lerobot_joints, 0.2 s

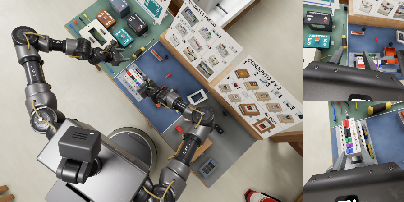R joints 76 5 -116 89 -20 -16 -93, 491 129 940, 17 64 -75, 97 -26 0, 44. L joints 90 60 -116 119 -23 -31 -76, 564 286 1059, 64 -30 -71, -43 -90 0, 58. Torso joints 882. Base. Camera 218 -131 2184, 17 12 -98, 55 -83 0
{"right_j1.pos": 75.8, "right_j2.pos": 4.7, "right_j3.pos": -115.5, "right_j4.pos": 88.6, "right_j5.pos": -20.0, "right_j6.pos": -15.9, "right_j7.pos": -92.7, "right_grip.pos": 40, "left_j1.pos": 90.1, "left_j2.pos": 59.9, "left_j3.pos": -115.7, "left_j4.pos": 119.2, "left_j5.pos": -22.7, "left_j6.pos": -30.6, "left_j7.pos": -75.5, "left_grip.pos": 52, "t1.pos": 882.0, "forward.pos": 0.0, "left.pos": 0.0, "turn_left.pos": 0.0}

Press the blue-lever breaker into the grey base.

{"right_j1.pos": 74.5, "right_j2.pos": 4.4, "right_j3.pos": -116.0, "right_j4.pos": 87.1, "right_j5.pos": -19.0, "right_j6.pos": -15.6, "right_j7.pos": -93.9, "right_grip.pos": 29, "left_j1.pos": 90.2, "left_j2.pos": 59.9, "left_j3.pos": -115.7, "left_j4.pos": 119.3, "left_j5.pos": -22.8, "left_j6.pos": -30.7, "left_j7.pos": -75.5, "left_grip.pos": 52, "t1.pos": 882.0, "forward.pos": 0.0, "left.pos": 0.0, "turn_left.pos": 0.0}
